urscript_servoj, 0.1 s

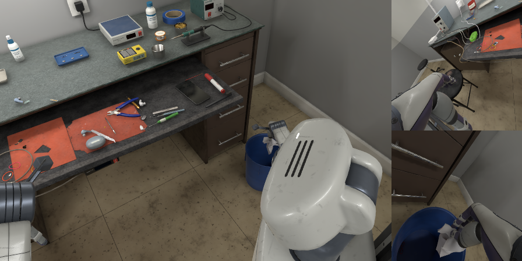R joints -13 38 59 40 16 -30 24, 117 -853 366, 0 -9 -100, 7 -99 9, 0, tips 16 37 124, 20 54 127, 4 47 123, -12 43 118, -26 48 109. L joints 94 23 -66 86 59 -97 55, 635 75 907, 0 0 -100, -100 0 0, 96, tips 15 12 123, 21 -106 124, 4 -106 125, -13 -107 122, -28 -104 102. Torso joints 428. Base. Camera 161 234 1503, 22 -66 -72, -96 -27 -5
servoj([-0.2305, 0.6581, 1.0272, 0.7003, 0.2750, -0.5246, 0.4110]) # right
rq_move(255) # right
set_thumb([0.016, 0.037, 0.124]) # right
set_index([0.020, 0.054, 0.127]) # right
set_middle([0.004, 0.047, 0.123]) # right
set_ring([-0.012, 0.043, 0.118]) # right
set_little([-0.026, 0.048, 0.109]) # right
servoj([1.6461, 0.3993, -1.1499, 1.5008, 1.0353, -1.6885, 0.9570]) # left
rq_move(0) # left
set_thumb([0.015, 0.012, 0.123]) # left
set_index([0.021, -0.106, 0.124]) # left
set_middle([0.004, -0.106, 0.125]) # left
set_ring([-0.013, -0.107, 0.122]) # left
set_little([-0.028, -0.104, 0.102]) # left
set_torso([0.428])
set_base([0.000, 0.000, 0.0000])

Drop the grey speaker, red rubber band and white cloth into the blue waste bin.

rq_move(111) # right
set_thumb([0.016, -0.010, 0.124]) # right
set_index([0.016, 0.101, 0.126]) # right
set_middle([0.006, 0.042, 0.076]) # right
set_ring([-0.009, 0.037, 0.071]) # right
set_little([-0.017, 0.035, 0.071]) # right
set_base([0.000, 0.000, -0.0001])
